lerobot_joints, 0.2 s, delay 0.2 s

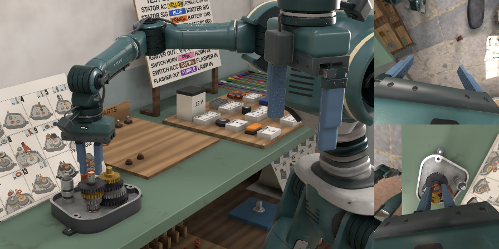R joints 89 31 -98 81 -90 81 -11, 531 -156 128, 0 0 -100, 88 -48 0, 25. L joints 0 124 14 93 125 -99 10, 363 447 417, 0 0 -100, 0 100 0, 110. Torso joints 455. Base. Camera 696 994 635, -31 -89 -33, -95 33 0
{"right_j1.pos": 88.6, "right_j2.pos": 30.9, "right_j3.pos": -97.9, "right_j4.pos": 80.9, "right_j5.pos": -89.7, "right_j6.pos": 81.4, "right_j7.pos": -10.9, "right_grip.pos": 23, "left_j1.pos": -0.2, "left_j2.pos": 123.8, "left_j3.pos": 13.7, "left_j4.pos": 93.3, "left_j5.pos": 125.0, "left_j6.pos": -99.2, "left_j7.pos": 10.5, "left_grip.pos": 100, "t1.pos": 455.0, "forward.pos": 0.0, "left.pos": 0.0, "turn_left.pos": 0.0}

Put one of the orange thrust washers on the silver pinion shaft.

{"right_j1.pos": 88.2, "right_j2.pos": 30.6, "right_j3.pos": -98.0, "right_j4.pos": 80.5, "right_j5.pos": -90.0, "right_j6.pos": 81.0, "right_j7.pos": -11.0, "right_grip.pos": 0, "left_j1.pos": -0.2, "left_j2.pos": 123.8, "left_j3.pos": 13.7, "left_j4.pos": 93.3, "left_j5.pos": 125.0, "left_j6.pos": -99.2, "left_j7.pos": 10.5, "left_grip.pos": 100, "t1.pos": 455.0, "forward.pos": 0.0, "left.pos": 0.0, "turn_left.pos": 0.0}
